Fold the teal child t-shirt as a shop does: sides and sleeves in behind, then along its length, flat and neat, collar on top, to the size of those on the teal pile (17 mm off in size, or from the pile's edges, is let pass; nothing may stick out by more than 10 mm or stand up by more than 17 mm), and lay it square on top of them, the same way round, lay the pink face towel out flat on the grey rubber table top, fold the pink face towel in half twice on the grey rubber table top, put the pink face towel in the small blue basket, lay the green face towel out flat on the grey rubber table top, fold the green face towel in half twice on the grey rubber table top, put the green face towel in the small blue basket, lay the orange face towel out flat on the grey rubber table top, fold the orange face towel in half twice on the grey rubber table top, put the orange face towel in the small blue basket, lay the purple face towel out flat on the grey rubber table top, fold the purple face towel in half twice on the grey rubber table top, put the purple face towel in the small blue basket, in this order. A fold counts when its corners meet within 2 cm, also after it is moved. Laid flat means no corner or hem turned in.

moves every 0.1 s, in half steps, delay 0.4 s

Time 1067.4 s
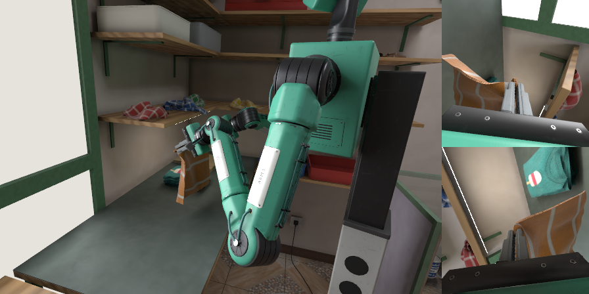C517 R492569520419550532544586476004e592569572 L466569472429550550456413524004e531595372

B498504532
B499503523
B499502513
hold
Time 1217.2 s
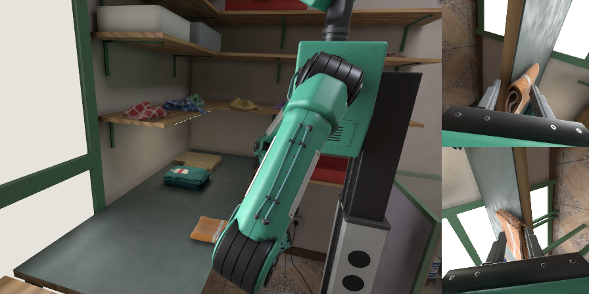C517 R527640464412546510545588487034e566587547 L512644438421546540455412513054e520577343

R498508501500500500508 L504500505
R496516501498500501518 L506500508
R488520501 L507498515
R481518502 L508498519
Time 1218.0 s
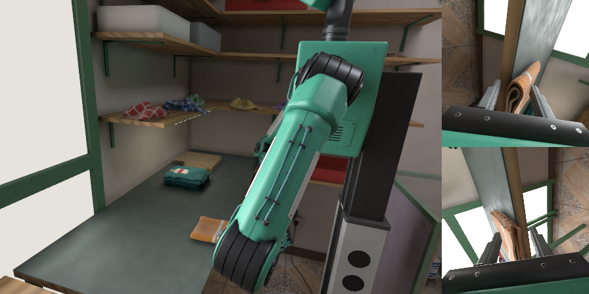C517 R525645463412546510545588486052e567588546 L513644441421546540455412513054e520578344

R500482500 L502488503
R503478500500500500493 L501484502500500500493
R501480502 L502484499e493494501
R500488500500502500493 L502484499500500503495
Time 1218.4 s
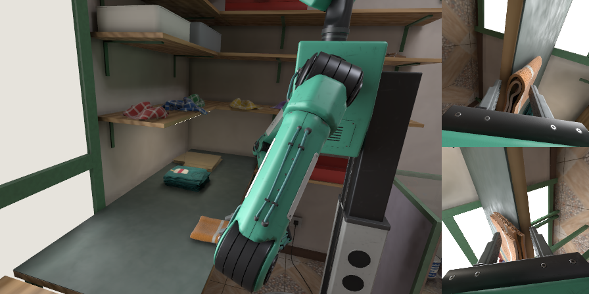C517 R520645465412546510545588486052e565587546 L513644444421546540455412513047e521580347

R500496500 L498488501
R503502500500500500493 L498492501500500500500
R504506499 L498496501
R506506498500500500493 L500498503
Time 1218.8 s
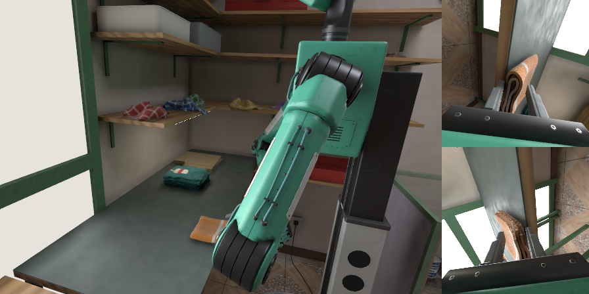C517 R520642465412546510545588486031e564586548 L513641444421546540455412513035e520579346

R504504499
R503500500500500500494
hold
hold
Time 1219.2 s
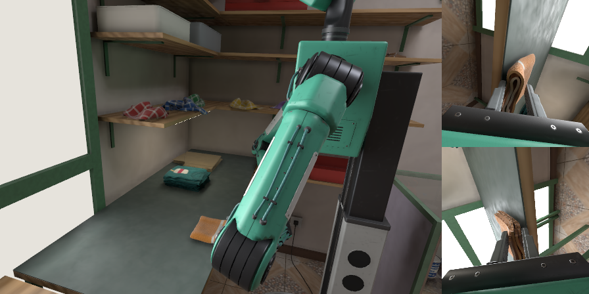C517 R520642465412547510545588486024e564586547 L513640444421546540455412514035e519579346

R501500502
R501500502500500500495
hold
hold
hold
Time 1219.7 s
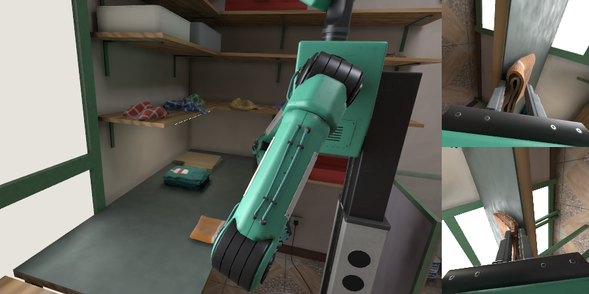C517 R521643464412547510545588486013e564586547 L513640444421546540455412514035e519579346

R503498500501500502497 L502502499500500500493
R503498500501500502497 L504506499
R503500500500500500497 L506508498
L506508498500500500493
R503498500500500500497
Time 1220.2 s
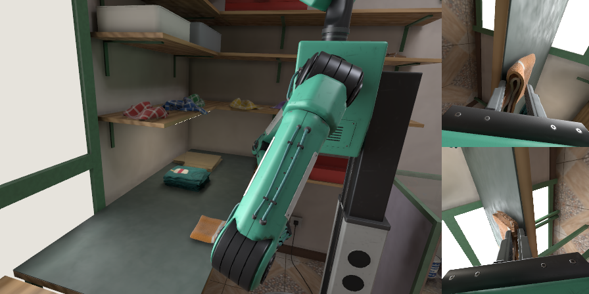C517 R520643465412547510545588486010e564586547 L513640444421546540455412513035e519579346

L503500500500500500493
R501498502500500500497
R501500502500500500497
R502500499500500500497 L501498502500500500494
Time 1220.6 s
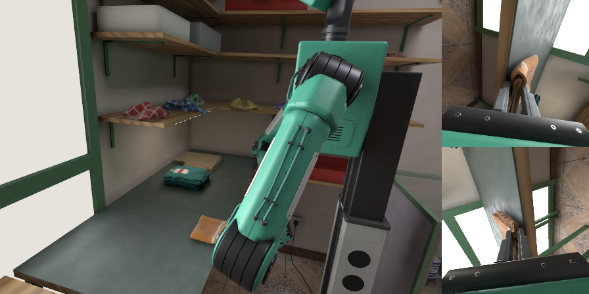C517 R521643465412547510545588486009e564586547 L513642444421546540455412513021e520579346

R502498499501500502497
R503498500501500502497 L502498499500500500496
R503498500500500500497 L502500499
L503500500500500500496
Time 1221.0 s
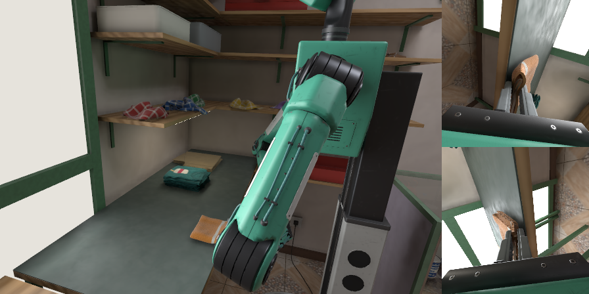C517 R521643465412547510545588486009e564586547 L513642444421546540455412513011e520579346

L503498500500500500504
R501500502500498500497
R501500502500498500497
hold
